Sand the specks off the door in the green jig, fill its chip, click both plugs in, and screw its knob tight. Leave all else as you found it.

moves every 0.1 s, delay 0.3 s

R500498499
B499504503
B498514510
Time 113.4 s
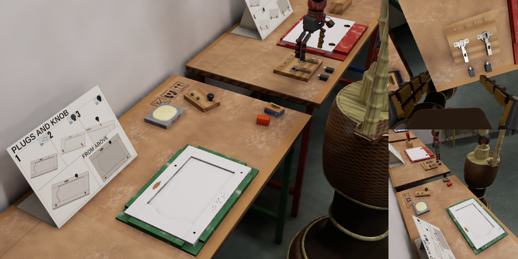C537 R624758738500600500572500570132e645609674

B496528520
B493540530
B491550537
R500498497 B490555540
B490556541
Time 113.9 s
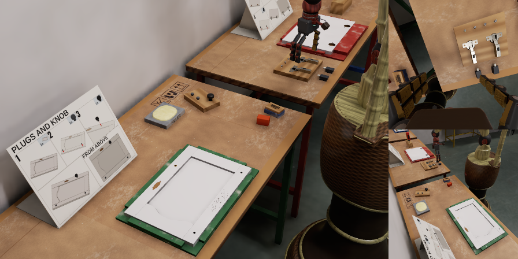C537 R617758733499600500570501572132e639609669

B491553539
B492546534
B494536527
B496523517
B498510507
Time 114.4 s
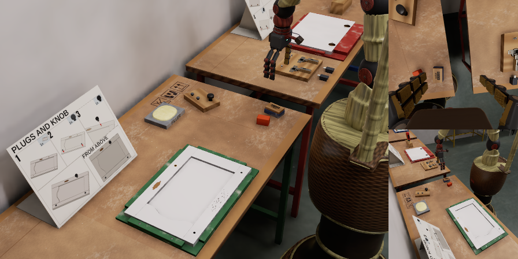C537 R581758697500600501558499582132e616609641

hold
hold
hold
hold
R503505494500502500487
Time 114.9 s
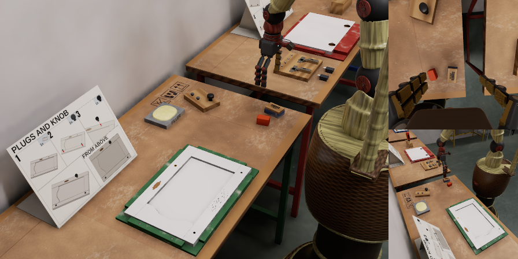C537 R573758687500600500554500584132e608609630

R507513492500504500462
R512521489500505500500
R514525487500506500460
R513525486500506500500
R510520488501505500460
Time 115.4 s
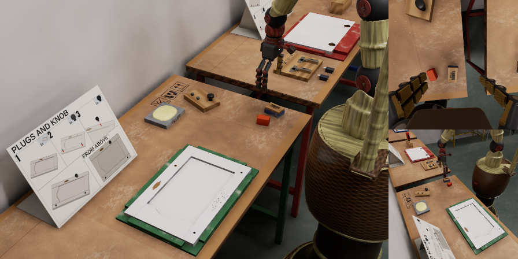C537 R575762685500600500558500582132e607610630

R507513491501504500460
R505508493500503500460
R503503497
hold
hold
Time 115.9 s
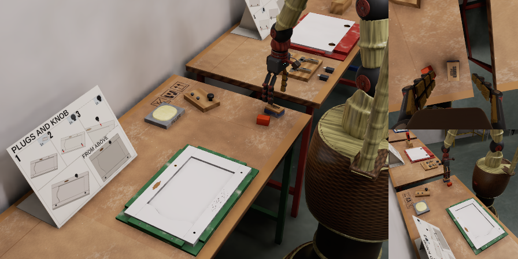C537 R580774680500600500565500576096e607614634

hold
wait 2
R500497498
hold
R500497498
hold
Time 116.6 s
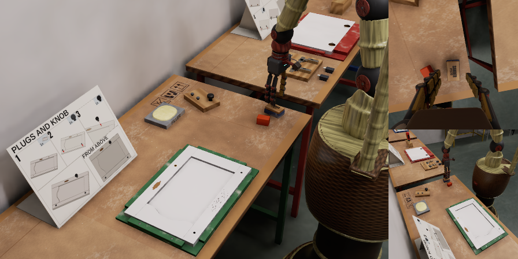C537 R581774679500600500566500576070e607615634

hold
hold
R500509500
R500519501500500500495
R501526500
R501526500500500500465
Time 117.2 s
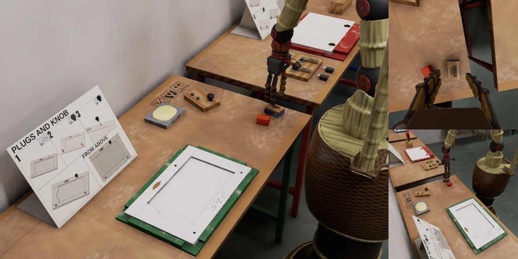C537 R580774679500600500565500576070e607615634

R501521499
R501514499501500500500
R501506498
hold
hold
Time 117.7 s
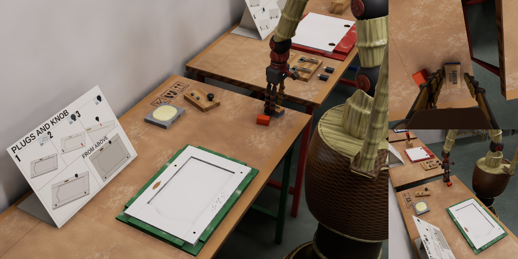C537 R580786680500600499566500576060e603623641

R500488498
R498477494
R492468484
R488468470500499500500
R483473460500498500500
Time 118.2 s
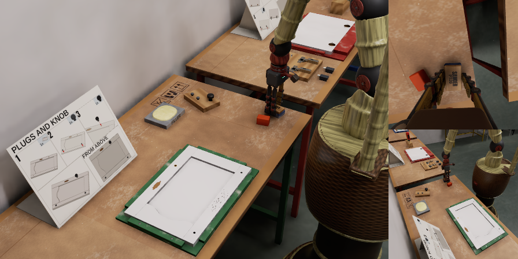C537 R581787680501600500565500576045e602623641

R480481455499497500500
R478489451
R478493449499498500500
R478495448499498500500
R477496447499498501500
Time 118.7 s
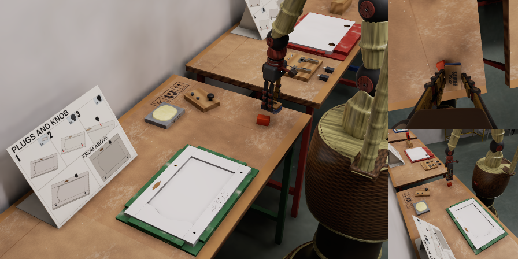C537 R573773664501600501564499577045e602612625

R477498447499497501500
R478499447
R477499448499498501500
R477499447499498501500
R477499447498497500500
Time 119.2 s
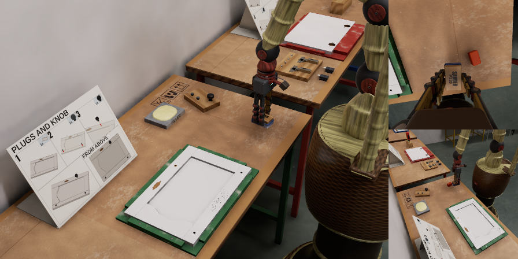C537 R561772636501600501560498580045e596608609

R477499447498497500500
R477499448
R477499448499498501500
R477499447499498501500
R477499447499498501500
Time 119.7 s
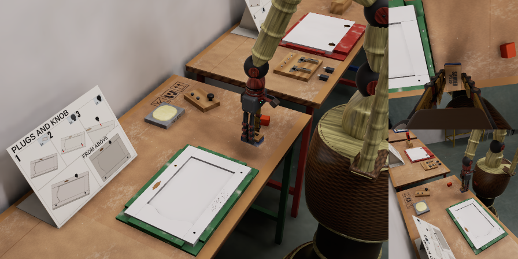C537 R550771611501600501557498582045e589607594

R477499448498498500500
R477500449498497500500
R478502451
R480504454499498501500
R484510463
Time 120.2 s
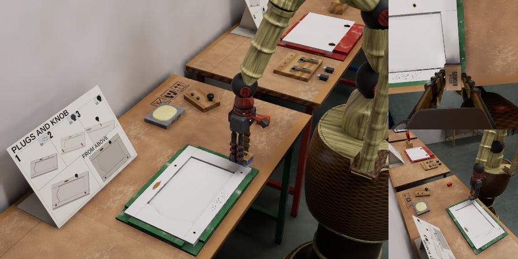C537 R538772583501600502554498584045e583609578

R489516473
R494517485498499500500
R498514495
R501508500
R501501501
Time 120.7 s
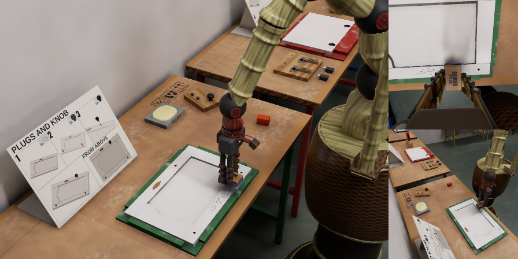C537 R527776559501600501551498586045e575615566

hold
hold
hold
hold
R502499501
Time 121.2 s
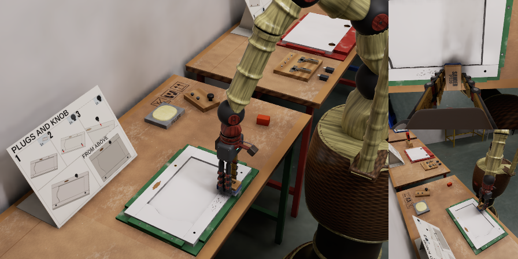C537 R526780557501600500551500586045e572618566

hold
hold
hold
R500500501
R499505502
R495507496
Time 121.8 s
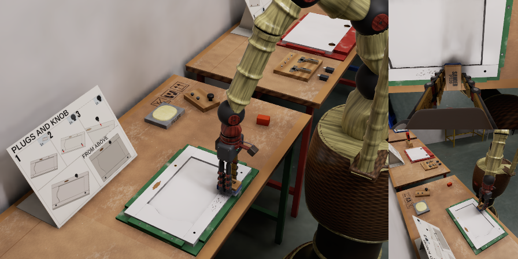C537 R527781558501600500551500586045e572618566

R489506484
R484505474500501501500
R483504470
R483503469500500501500
R484502470
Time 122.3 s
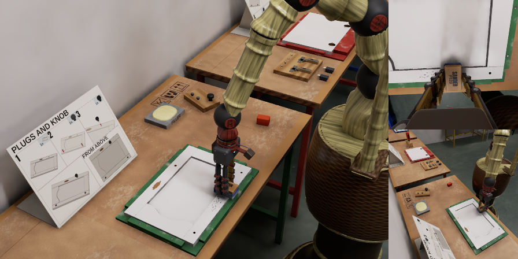C537 R523782554501600500551499586045e570620564

R485502471
R484502471
R484502471
R484502471
R492502484
